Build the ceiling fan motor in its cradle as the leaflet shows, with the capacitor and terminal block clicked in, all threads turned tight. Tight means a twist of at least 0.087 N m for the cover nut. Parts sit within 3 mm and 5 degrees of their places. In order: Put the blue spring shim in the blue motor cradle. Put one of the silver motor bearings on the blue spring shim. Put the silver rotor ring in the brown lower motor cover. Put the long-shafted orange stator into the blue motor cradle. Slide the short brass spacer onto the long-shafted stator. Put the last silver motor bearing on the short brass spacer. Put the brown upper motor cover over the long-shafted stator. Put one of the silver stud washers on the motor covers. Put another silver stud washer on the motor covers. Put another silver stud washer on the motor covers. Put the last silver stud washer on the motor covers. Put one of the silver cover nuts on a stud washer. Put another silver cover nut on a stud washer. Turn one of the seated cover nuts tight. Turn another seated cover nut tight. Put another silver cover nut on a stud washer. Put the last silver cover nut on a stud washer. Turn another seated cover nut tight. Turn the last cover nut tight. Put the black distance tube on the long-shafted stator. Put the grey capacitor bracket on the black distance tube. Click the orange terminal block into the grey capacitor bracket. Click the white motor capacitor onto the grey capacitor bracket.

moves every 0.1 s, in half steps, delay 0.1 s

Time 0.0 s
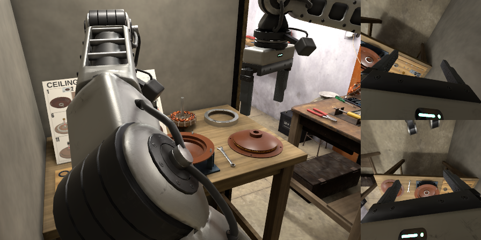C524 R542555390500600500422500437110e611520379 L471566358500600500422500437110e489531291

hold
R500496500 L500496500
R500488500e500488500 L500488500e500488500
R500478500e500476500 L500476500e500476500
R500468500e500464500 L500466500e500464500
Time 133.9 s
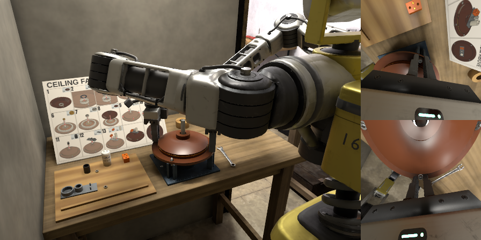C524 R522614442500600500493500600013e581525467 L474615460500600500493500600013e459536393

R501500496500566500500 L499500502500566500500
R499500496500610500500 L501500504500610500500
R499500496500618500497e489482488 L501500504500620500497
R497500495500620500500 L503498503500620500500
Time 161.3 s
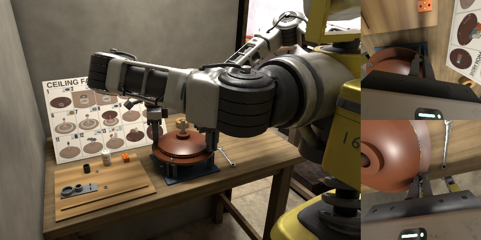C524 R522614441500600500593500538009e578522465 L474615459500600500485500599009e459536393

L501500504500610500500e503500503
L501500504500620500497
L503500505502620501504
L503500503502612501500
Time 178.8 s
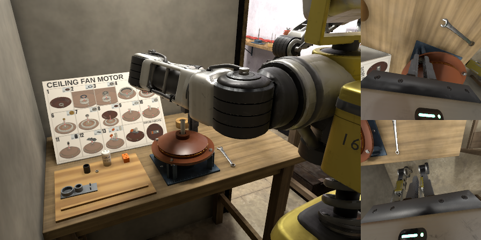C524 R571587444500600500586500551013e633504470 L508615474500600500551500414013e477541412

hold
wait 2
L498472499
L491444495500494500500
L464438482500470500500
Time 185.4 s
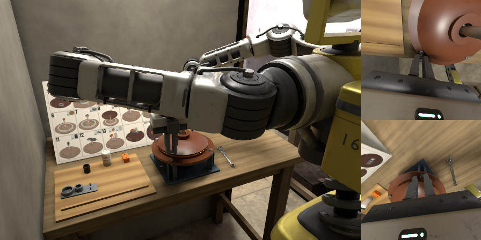C524 R507609475500600500600500501016e575530464 L489608427500600500596500528009e450531370

hold
hold
hold
R502512501 L500516500
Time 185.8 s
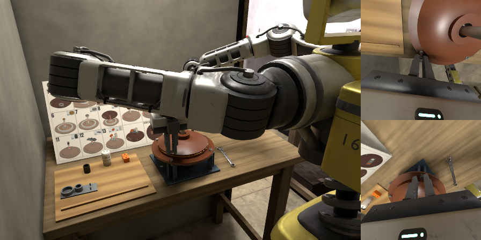C524 R507609475500600500600500501016e574530464 L489608427500600500596500528009e450531371

R502524501 L501530498
R500528500 L501530498
R498524499 L500520500
R500514500 L500510500
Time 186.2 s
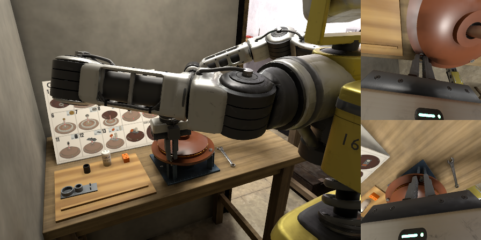C524 R507613475500600500600500501016e574533464 L489613427500600500596500528009e450534371

hold
hold
hold
R502498501500538500491 L498502499500548500500e501492503
R502498501500578500500 L496502499500598500500
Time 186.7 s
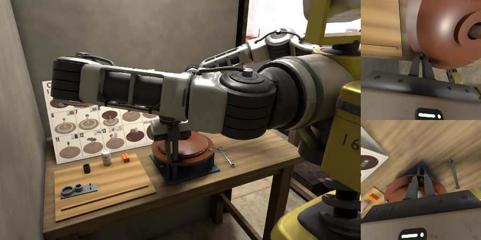C524 R507615475500600500600500501016e574534464 L489614427500600500596500528009e450534372

R503500499500594500500 L496502501500618500500
R503500499500594500500e497484495 L496502501500618500500
R503500499500594500497 L496502501500618500500e501492503
R501500498500580500504 L496502501500602500510
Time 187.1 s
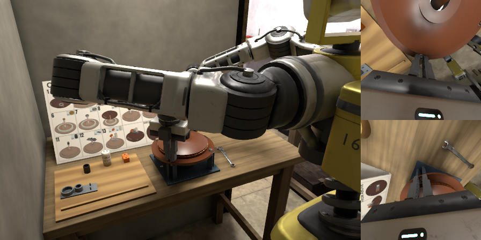C524 R508614474500600500582500443010e573532463 L489614427500600500588500452009e450533372

R498500499500506500500 L498504499500522500504
R497500501500428500500 L501504498500434500500
R497500503500390500500 L504500499499390502500
R497500503500382500500 L504500499499382502500e499498502
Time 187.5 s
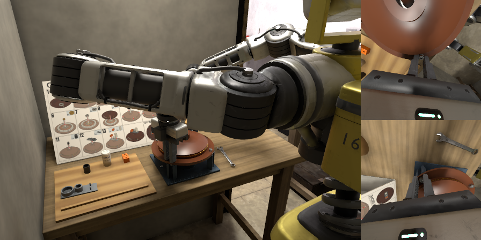C524 R508614474500600500577500437014e573531463 L488614427501600500578500437013e450533372

R496500501500380500500 L504500499500382500500
R497500501500396500494 L504500501500396500494
R500502500500478500500 L502502501500478500500
R502500501500566500500 L497500501500566500500e499494497
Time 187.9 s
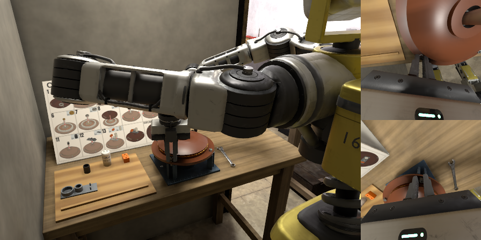C524 R507614475500600500599500515010e574534464 L489614427500600500599500515010e450534372

R504500499500610500500 L496500501500610500500
R503500499500620500497 L495500503500620500497
R503500499500620500497 L497500503500620500500e501494503
R503500499500602500503e495484494 L497500503500602500504
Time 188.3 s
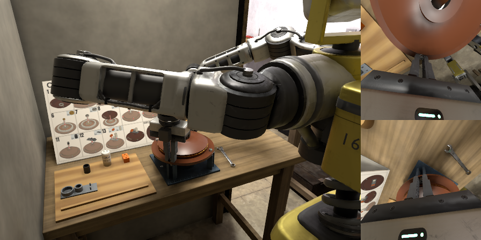C524 R508614474500600500588500452010e574532464 L489614427500600500588500452009e450533372

R500500500500522500500 L499500502500522500500
R497500501500434500500 L501500498500434500500
R495500503500390500500 L503502497500390500500
R495500503500382500500 L505500497500382500500e499502497
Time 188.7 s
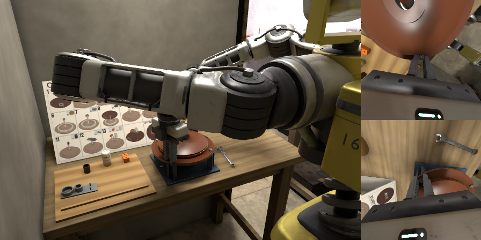C524 R508614474500600500577500437013e573531463 L488614427500600500577500437013e450533372

R496500501500380500500 L504500499500380500500
R497500501500396500494 L504500501500396500494
R500502500500478500500 L500500500500478500500
R502500501500566500500 L496500499500566500500e499494497
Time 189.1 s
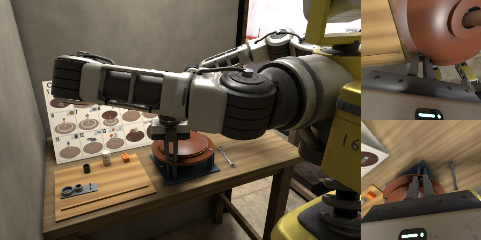C524 R507614475500600500599500515011e574535464 L489614427500600500599500515010e450534372

R504500499500610500500 L496500499500610500500
R503500499502620501497 L496500501500620500497
R503500497500620500497 L496500501500620500500e500492500
R501500496500602500510 L495500503500602500504
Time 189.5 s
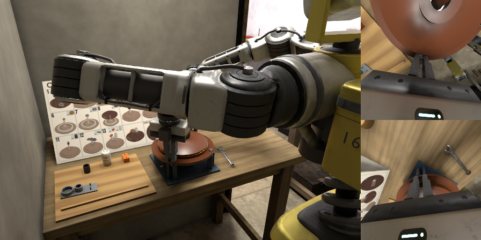C524 R508614475500600500588500452010e574532464 L489614427500600500588500452009e450533372

R498500499500522500503 L498500499500522500500
R497500503500434500500 L501500498500434500500
R497502503500390500500 L503500497500390500500e502504501
R497500503500382500500e500508500 L504500499500382500500
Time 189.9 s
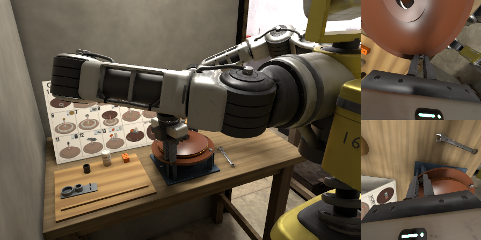C524 R508614474501600500577500437013e574532464 L488614427500600500578500437013e450533372

R496500501500380500500 L506500500500382500500
R494498500500396500494 L504500499500396500494
R501502498500478500500 L501502498500478500500
R503502499500566500500 L497500501500566500500
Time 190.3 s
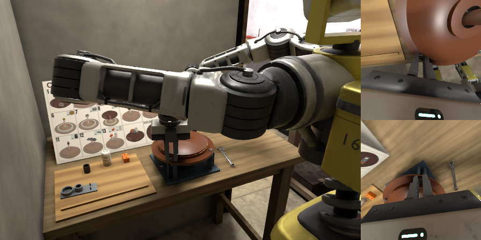C524 R507614475500600500598500517011e574534464 L489614427500600500598500518009e450534372

R504502499500610500500 L496500501500610500500e500492500
R505502497500620500496 L495500503500618500497
R503502497500620500504 L495500503500620500500
R501502496500610500500 L497500503500612500500
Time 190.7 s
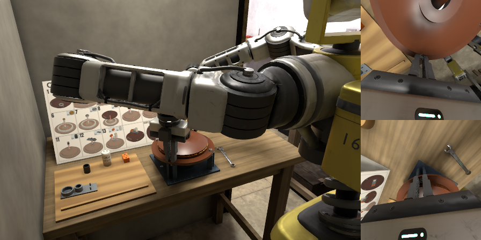C524 R508614475500600500588500452010e574532464 L489614427500600500588500452009e450533372

R501502498499570502500 L497500503500570500500
R498502499499526502500 L499500502500526500500
hold
R498502499500500500500
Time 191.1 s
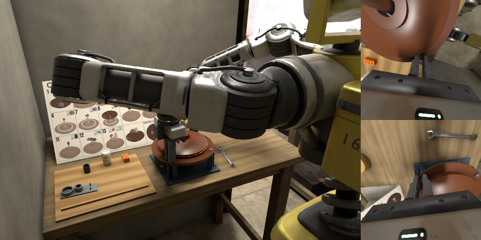C524 R508614474500600500551500414010e573530463 L488614427500600500551500414009e450533372

hold
hold
R497502501500450500510 L501500498500452500504e499494497
R495502503500402500503 L503500499500402500500
R495502503500380500500 L503500499500382500500
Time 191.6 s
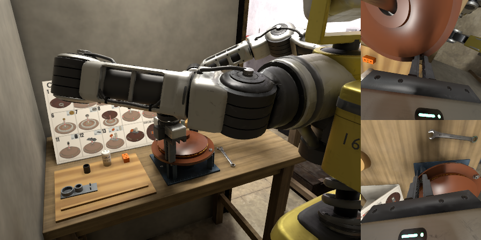C524 R508614474500600500562500421012e573530463 L488614427500600500562500422013e450533372

R495500503500380500500 L503500497500382500500e497502495
R495498503500382500500 L505500497500382500500
R496500501500398500494 L504500499500396500494
R500502500500478500500 L502500501500478500500
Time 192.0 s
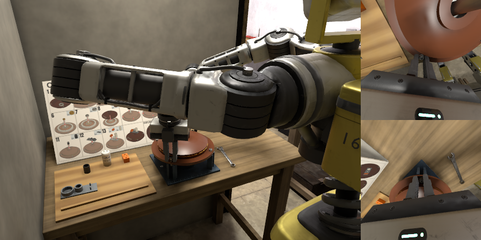C524 R507614475500600500600500497013e574534464 L489614427500600500600500497013e450533372

R504502501500566500500 L496500501500566500500e499492497
R504502499500610500500 L496500501500610500500
R504502499500618500496e497480495 L495500503500618500497
R504500499500620500504 L495500503500620500500
